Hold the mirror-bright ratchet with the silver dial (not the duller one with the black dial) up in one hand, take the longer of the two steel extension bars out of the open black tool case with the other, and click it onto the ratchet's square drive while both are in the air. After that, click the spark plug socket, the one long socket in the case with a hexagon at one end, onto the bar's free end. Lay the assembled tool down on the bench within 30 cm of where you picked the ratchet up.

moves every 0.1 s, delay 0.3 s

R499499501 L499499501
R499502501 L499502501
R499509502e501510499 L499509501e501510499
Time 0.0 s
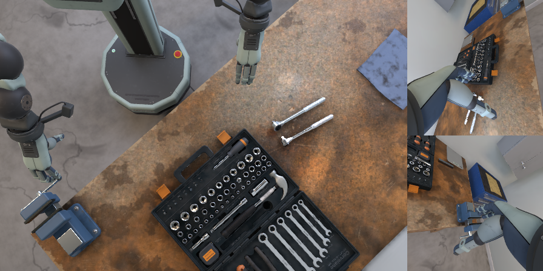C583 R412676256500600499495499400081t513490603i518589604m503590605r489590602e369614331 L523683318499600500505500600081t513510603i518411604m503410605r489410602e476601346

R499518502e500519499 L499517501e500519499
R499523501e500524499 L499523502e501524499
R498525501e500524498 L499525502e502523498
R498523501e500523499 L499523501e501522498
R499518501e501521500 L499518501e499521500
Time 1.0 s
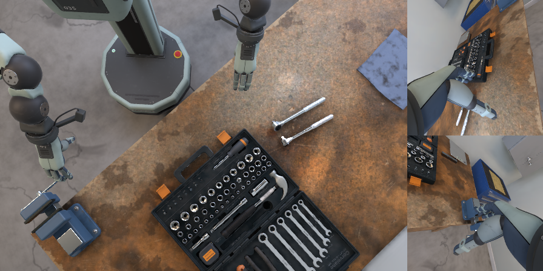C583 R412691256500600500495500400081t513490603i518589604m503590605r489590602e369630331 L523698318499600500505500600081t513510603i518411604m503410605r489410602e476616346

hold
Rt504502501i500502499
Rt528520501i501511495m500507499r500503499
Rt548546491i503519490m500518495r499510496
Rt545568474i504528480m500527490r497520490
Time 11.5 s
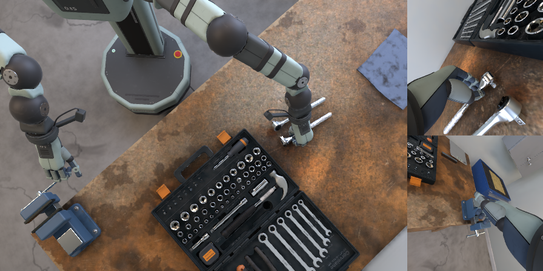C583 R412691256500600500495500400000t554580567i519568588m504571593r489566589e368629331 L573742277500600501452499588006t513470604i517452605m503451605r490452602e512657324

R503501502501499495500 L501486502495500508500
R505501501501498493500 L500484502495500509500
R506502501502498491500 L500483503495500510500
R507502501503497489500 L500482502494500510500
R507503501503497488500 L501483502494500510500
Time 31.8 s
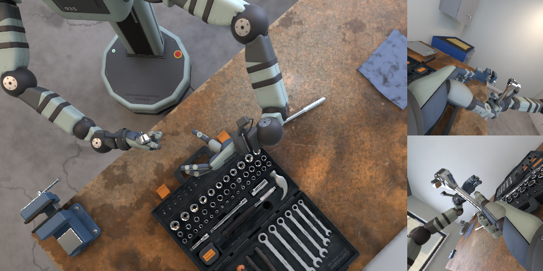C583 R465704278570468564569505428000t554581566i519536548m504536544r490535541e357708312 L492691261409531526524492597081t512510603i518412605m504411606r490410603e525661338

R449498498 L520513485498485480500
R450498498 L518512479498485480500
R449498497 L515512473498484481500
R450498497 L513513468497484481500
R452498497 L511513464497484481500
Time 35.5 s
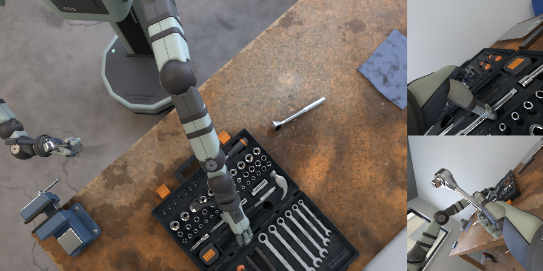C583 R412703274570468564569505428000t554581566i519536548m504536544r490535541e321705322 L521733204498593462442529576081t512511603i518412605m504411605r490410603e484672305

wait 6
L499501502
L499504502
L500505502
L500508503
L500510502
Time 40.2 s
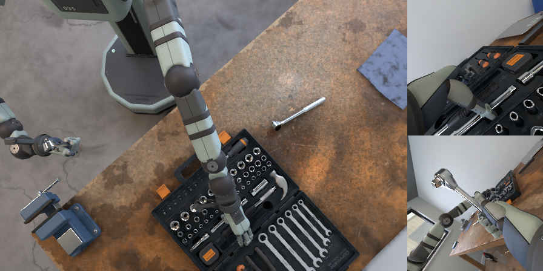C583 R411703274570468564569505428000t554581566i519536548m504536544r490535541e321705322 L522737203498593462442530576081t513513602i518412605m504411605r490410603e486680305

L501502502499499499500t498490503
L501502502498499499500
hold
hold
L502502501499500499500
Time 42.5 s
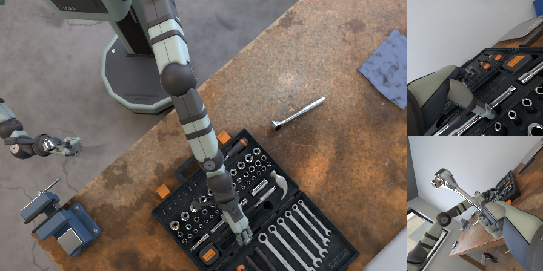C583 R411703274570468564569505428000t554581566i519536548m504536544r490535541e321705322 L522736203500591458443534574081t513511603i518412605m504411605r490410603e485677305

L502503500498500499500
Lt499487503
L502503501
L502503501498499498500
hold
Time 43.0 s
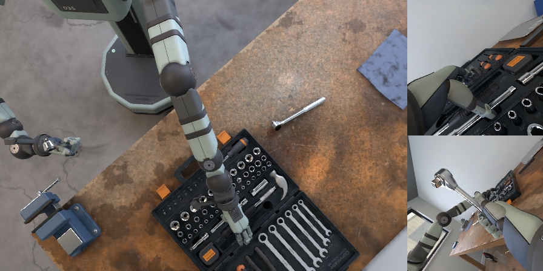C583 R411703274570468564569505428000t554581566i519536548m504536544r490535541e321705322 L522736203500591458442535574081t513511603i518412605m504411605r490410603e484676305

L502503500
hold
hold
L502503501498499499500
hold
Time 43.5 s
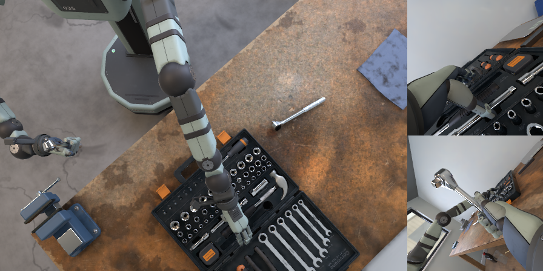C583 R411703274570468564569505428000t554581566i519536548m504536544r490535541e321705322 L522736203502590457442536573081t512511603i518412605m504411605r490410603e484676305

L502503500
L502503500498500499500
hold
hold
hold
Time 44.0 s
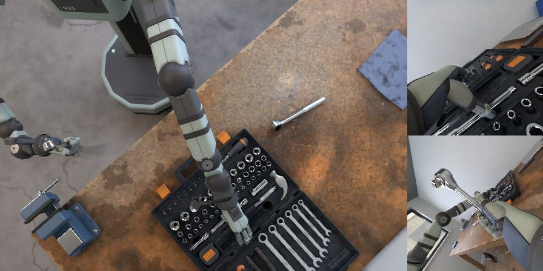C583 R411703274570468564569505428000t554581566i519536548m504536544r490535541e321705322 L522736204502590456442537573081t512511603i518412605m504411605r490410603e483676305

L502503500498499498500
hold
hold
L502503500
L502503501498500499500t500486504
hold
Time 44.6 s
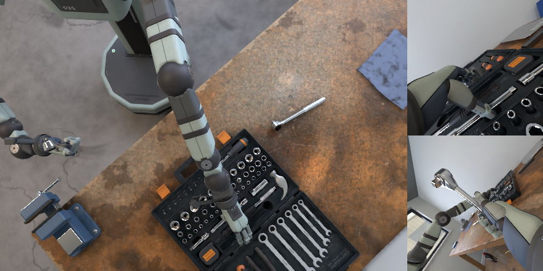C583 R411703274570468564569505428000t554581566i519536548m504536544r490535541e321705322 L522735204503589455442538572081t512511603i518412605m504411605r490410603e483675305

hold
hold
L502503500498499498500t500487503
hold
L502503500
hold
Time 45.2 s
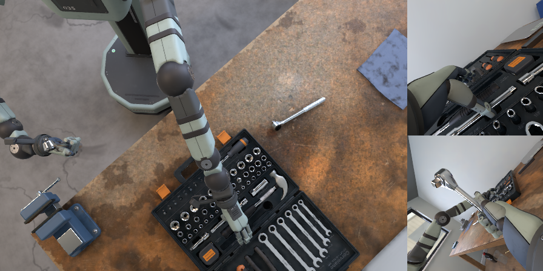C583 R411703274570468564569505428000t554581566i519536548m504536544r490535541e321705322 L522735204503589454442539572081t513510603i518412605m504411605r490410603e482675305

hold
L502503500498500499500t500487503
hold
Lt499488503
L502503500498499498500
hold
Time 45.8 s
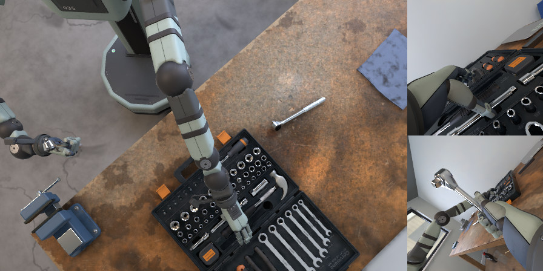C583 R411703274570468564569505428000t554581566i519536548m504536544r490535541e321705322 L522735204504588453442540571081t513510603i518412605m504411605r490410603e482674305

hold
hold
L502503500498500499500
hold
hold
L502503500498499499500
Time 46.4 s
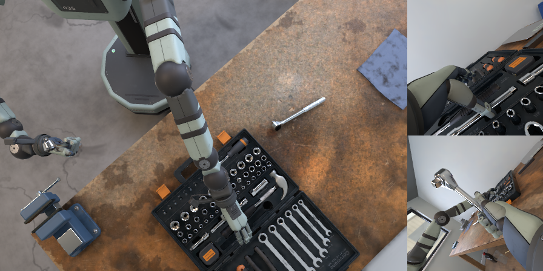C583 R411703274570468564569505428000t554581566i519536548m504536544r490535541e321705322 L522735204505588452442542570081t513510603i518412605m504411605r490410603e482674304

hold
hold
L502503500499500498500
hold
L502503500498499499500
L502503500498499499500t500488503
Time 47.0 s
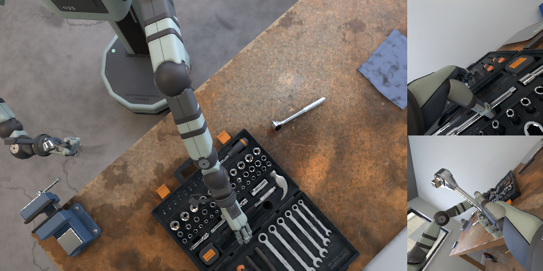C583 R411703274570468564569505428000t554581566i519536548m504536544r490535541e321705322 L522735204506587451443543570081t513510603i518412605m504411605r490410603e481674304

Lt500488502
hold
L502504500498500499500t500488502
hold
L502504500498499498500
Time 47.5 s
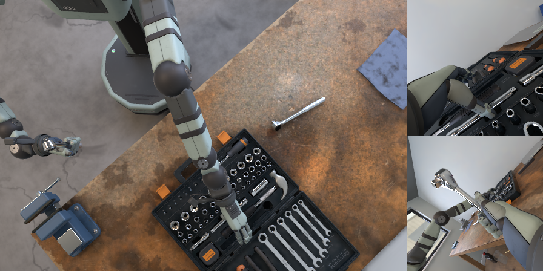C583 R411703274570468564569505428000t554581566i519536548m504536544r490535541e321705322 L522735204506587451442543569081t513510603i518412605m504411605r490410603e481674304

hold
Lt500489503
Lt500490503
hold
hold
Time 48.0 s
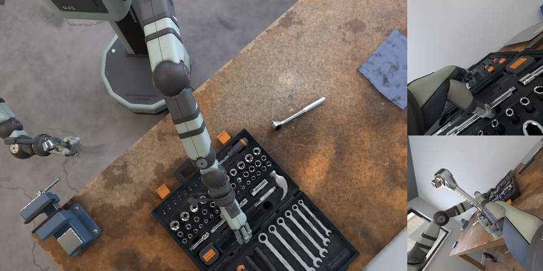C583 R411703274570468564569505428000t554581566i519536548m504536544r490535541e322705322 L521734204508586450443545568081t513510603i518412605m504411605r490410603e481674304

L502504500
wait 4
L502504500498500499500
hold
hold
L502504500
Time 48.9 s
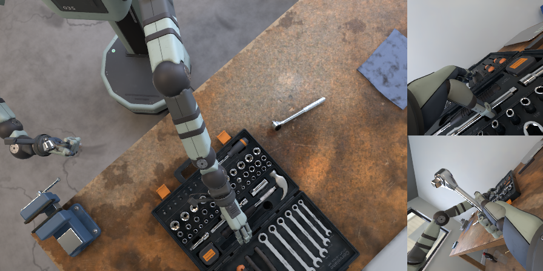C583 R411703274570468564569505428000t554581566i519536548m504536544r490535541e321705322 L522734204508586449443545568081t513510603i518412605m504411605r490410603e481673304

Lt499490502
L502503500498499498500
hold
hold
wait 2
L502504500498500499500t499489503
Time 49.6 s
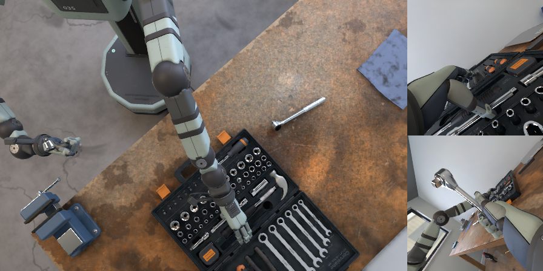C583 R411703274570468564569505428000t554581566i519536548m504536544r490535541e321705322 L522734204509585448443547567081t513511603i518412605m504411605r490410603e480673304

hold
hold
L502504500498499498500t499489503
hold
hold
L502504501
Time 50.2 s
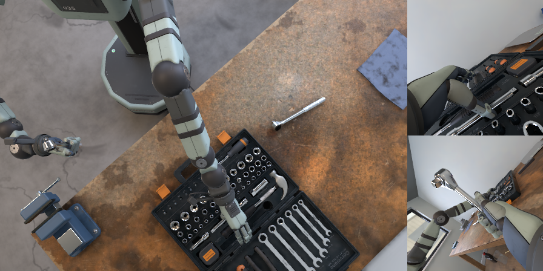C583 R411703274570468564569505428000t554581566i519536548m504536544r490535541e321705322 L522734204509584447443548567081t513511603i518412605m504411605r490410603e480673304

Lt499489503
L502504500
L502504500498499499500
hold
hold
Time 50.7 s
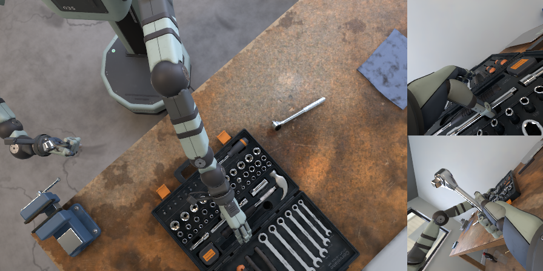C583 R411703274570468564569505428000t554581566i519536548m504536544r490535541e321705322 L521734204510584447443549566081t513510603i518412605m504411605r490410603e480673304

Lt499490502
L502504500498500498500
hold
hold
Lt499490502
L503505500498499499500
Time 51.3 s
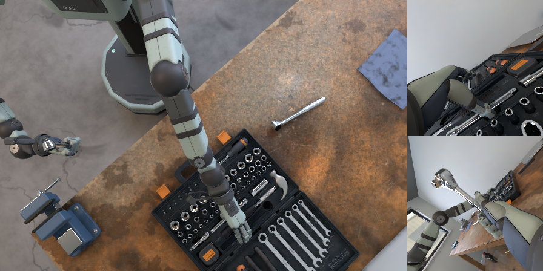C583 R411703274570468564569505428000t554581566i519536548m504536544r490535541e321705322 L521734204511583445443550565081t512510603i518412605m504411605r490410603e479673304

hold
hold
L502505500
hold
L502504500498499498500
Lt500490503
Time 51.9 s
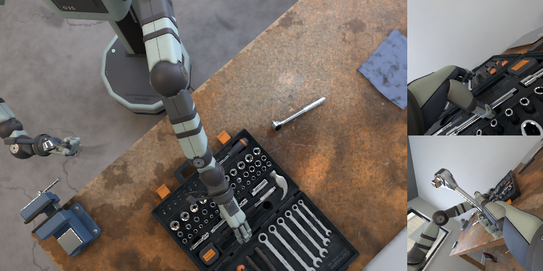C583 R411703274570468564569505428000t554581566i519536548m504536544r490535541e322705322 L521734205511583445443551565081t512510603i518412605m504411605r490410603e479673304

hold
hold
L502504500498500499500
hold
Lt499491503
hold
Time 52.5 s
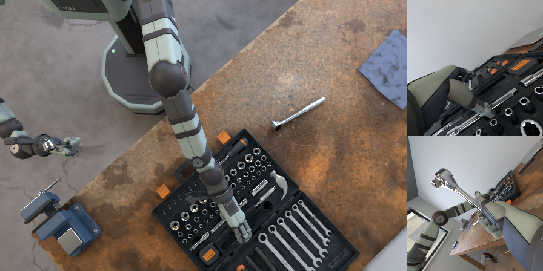C583 R411703274570468564569505428000t554581566i519536548m504536544r490535541e321705322 L521734205512582444443552564081t513510603i518412605m504411605r490410603e479673304

L502504500498499498500
hold
hold
hold
hold
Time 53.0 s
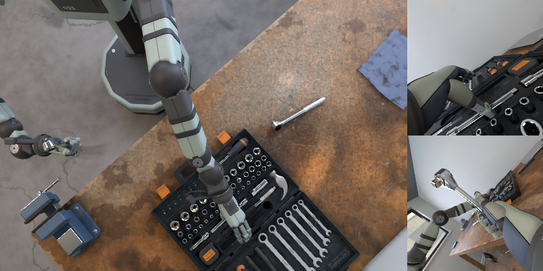C583 R411703274570468564569505428000t554581566i519536548m504536544r490535541e321705322 L521733205513581443444553563081t513510603i518412605m504411605r490410603e478673304

L502505500498500499500
Lt499491502
L502505500
L502505500499499499500
hold
L502505500498499498500
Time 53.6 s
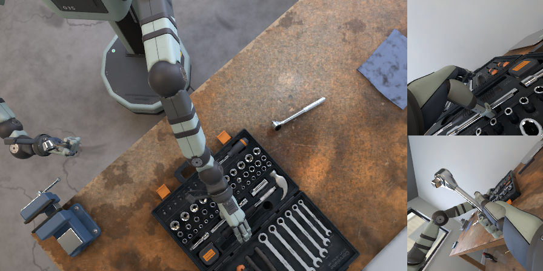C583 R411703274570468564569505428000t554581566i519536548m504536544r490535541e321705322 L521733205513581442444554563081t513510603i518412605m504411605r490410603e478673304

hold
hold
hold
L502505500
L502505500498500499500
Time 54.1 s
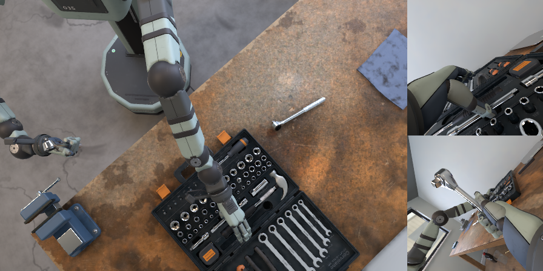C583 R411703274570468564569505428000t554581566i519536548m504536544r490535541e322705322 L521733205514580442444555562081t513510603i518412605m504411605r490410603e478673304

Lt498492502
hold
L502505500498499498500
hold
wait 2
L502505500t498492502
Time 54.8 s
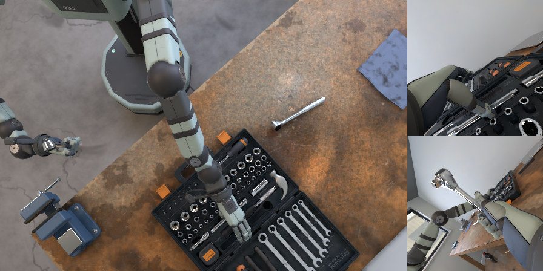C583 R411703274570468564569505428000t554581566i519536548m504536544r490535541e321705322 L521733205515579440444557561081t513510603i518412605m504411605r490410603e477673304

hold
L502505500498500498500
hold
hold
L503505500499499499500
L503505500498499499500
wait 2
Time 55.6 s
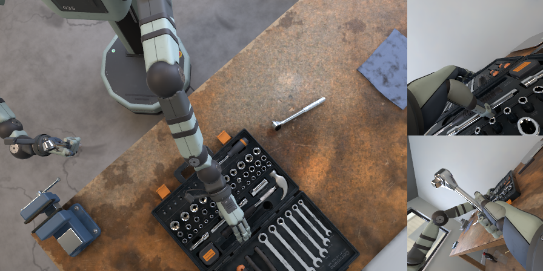C583 R411703274570468564569505428000t554581566i519536548m504536544r490535541e321705322 L521733205516578440445558560081t513510603i518412605m504411605r490410603e477673304

hold
hold
L502505500498499498500
Le497511498
Lt499492502
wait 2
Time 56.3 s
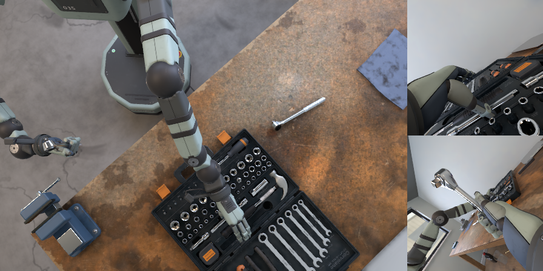C583 R411703274570468564569505428000t554581566i519536548m504536544r490535541e322705322 L521733205517577438445559559081t512510603i518412605m504411605r490410603e476673304

hold
hold
L502505500
L502505500498500498500
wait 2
L502506500498499499500
hold
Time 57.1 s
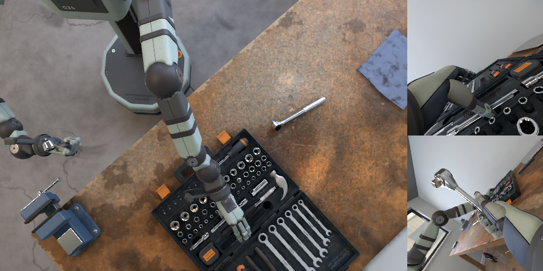C583 R411703274570468564569505428000t554581566i519536548m504536544r490535541e322705322 L521732205518576438445560558081t512510603i518412605m504411605r490410603e476673303

L502506500
hold
Lt500493502
hold
Lt499493501
Lt499493501
hold
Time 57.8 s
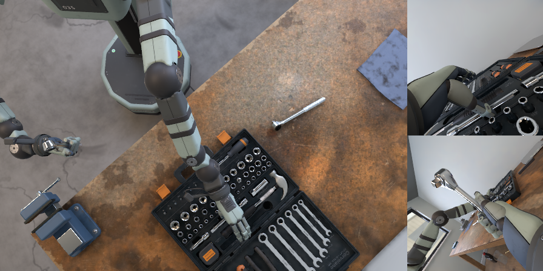C583 R411703274570468564569505428000t554581566i519536548m504536544r490535541e322705322 L521732205518576437445561557081t513510603i518412605m504411605r490410603e476674303

Lt499494501
L502505500
hold
hold
Lt498495501
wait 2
Lt498496501
Lt498496501
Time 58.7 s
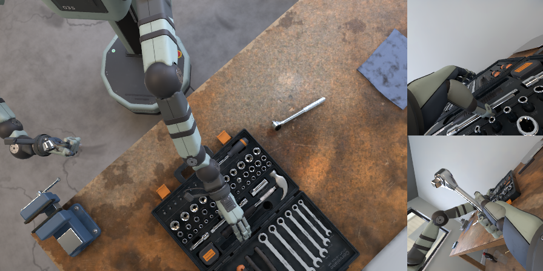C583 R411703274570468564569505428000t554581566i519536548m504536544r490535541e322705322 L521732205518576437445561557081t513510603i518412605m504411605r490410603e476673303

Lt498496500
hold
hold
hold
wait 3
Lt497496501
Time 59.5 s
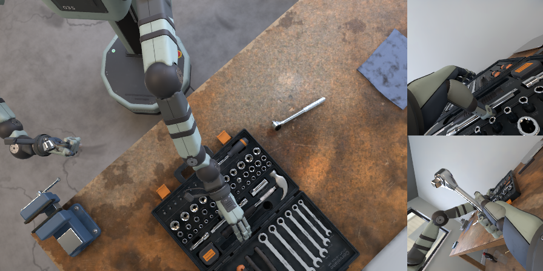C583 R411703274570468564569505428000t554581566i519536548m504536544r490535541e322705322 L521732205518576437445561557081t513509603i518412605m504411605r490410603e476673303

hold
hold
hold
hold
Lt497496500
hold
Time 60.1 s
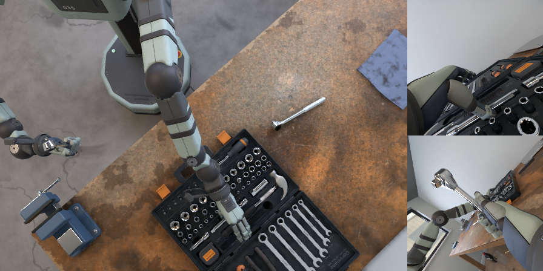C583 R411703274570468564569505428000t554581566i519536548m504536544r490535541e322705322 L521732205518576437445561557081t513510603i518412605m504411605r490410603e476673303

hold
Lt497496501
Lt497496501
hold
hold
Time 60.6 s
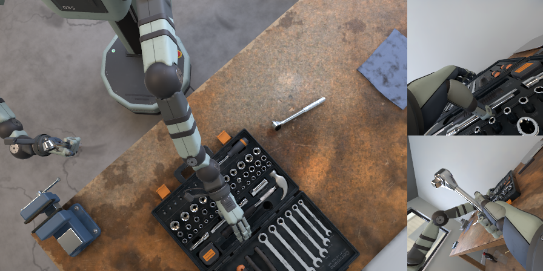C583 R411703274570468564569505428000t554581566i519536548m504536544r490535541e322705322 L521732205518576437445561557081t513509603i518412605m504411605r490410603e476673303

Lt497496500
hold
hold
hold
hold
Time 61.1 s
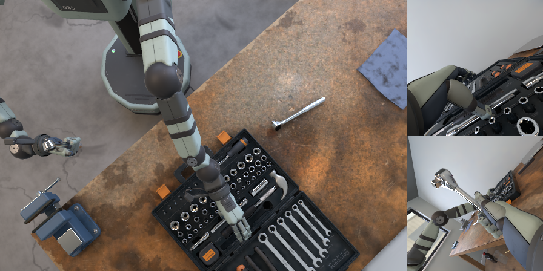C583 R411703274570468564569505428000t554581566i519536548m504536544r490535541e322705322 L521732205518576437445561557081t513510603i518412605m504411605r490410603e476673303

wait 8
L503503499
L503501499
L503499499
L503497498
L503497499
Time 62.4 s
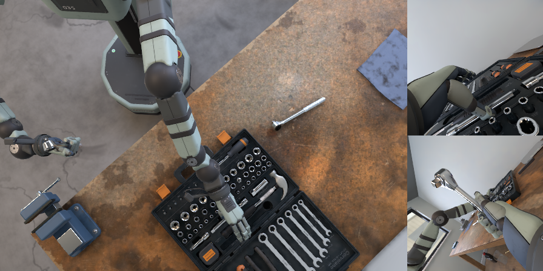C583 R411703274570468564569505428000t554581566i519536548m504536544r490535541e322705322 L521732205518576437445561557081t513509603i518412605m504411605r490410603e476673303

hold
hold
hold
hold
hold
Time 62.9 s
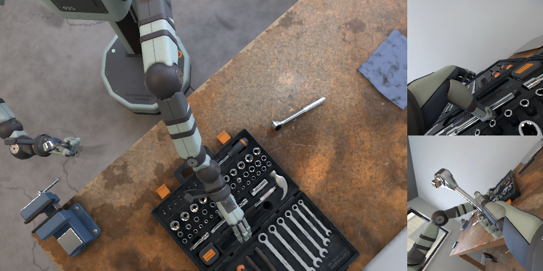C583 R411703274570468564569505428000t554581566i519536548m504536544r490535541e321705322 L521732205518576437445561557081t512512602i518412605m504411605r490410603e476673303

hold
L503497499
L503496499
L503495499
L503495499
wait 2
L503500500
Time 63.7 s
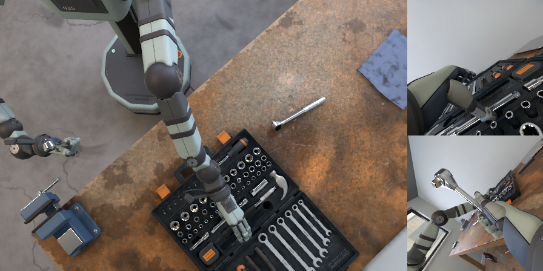C583 R411703274570468564569505428000t554581566i519536548m504536544r490535541e321705322 L522731205518576437445561557081t512512602i518412605m504411605r490410603e476672304

L503500500
hold
hold
Lt498495501
hold
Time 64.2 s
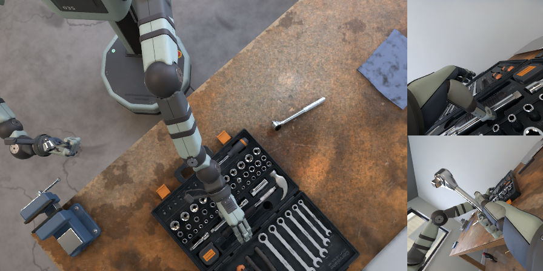C583 R411703274570468564569505428000t554581566i519536548m504536544r490535541e322705322 L522730205518576437445561557081t512511602i518412605m504411605r490410603e476672304

hold
hold
hold
hold
hold
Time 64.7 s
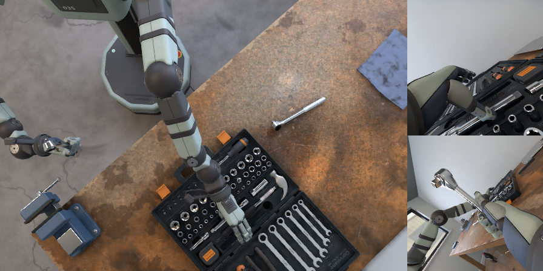C583 R411703274570468564569505428000t554581566i519536548m504536544r490535541e322705322 L522730205518576437445561557081t512511602i518412605m504411605r490410603e476672304

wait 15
Lt499495501
hold
hold
hold
Lt498495501
hold
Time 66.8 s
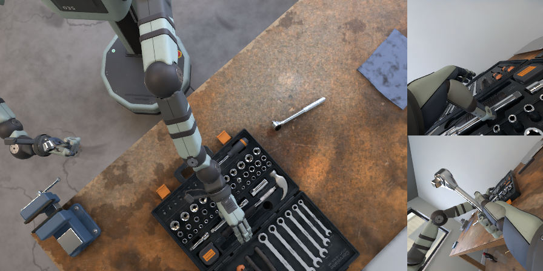C583 R411703274570468564569505428000t554581566i519536548m504536544r490535541e322705322 L522730205518576437445561557081t513511602i518412605m504411605r490410603e476672304

hold
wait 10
L502500499t497495501
L502499499
hold
L502499500
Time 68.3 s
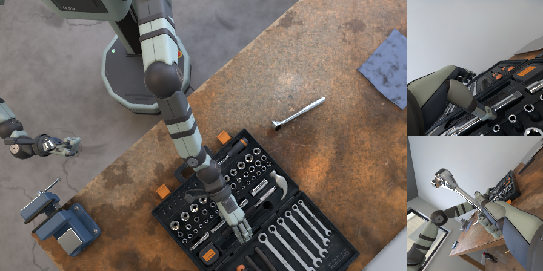C583 R411703274570468564569505428000t554581566i519536548m504536544r490535541e322705322 L522730205518576437445561557081t513511602i518412605m504411605r490410603e476672304

L502498500
hold
hold
hold
Lt499497500
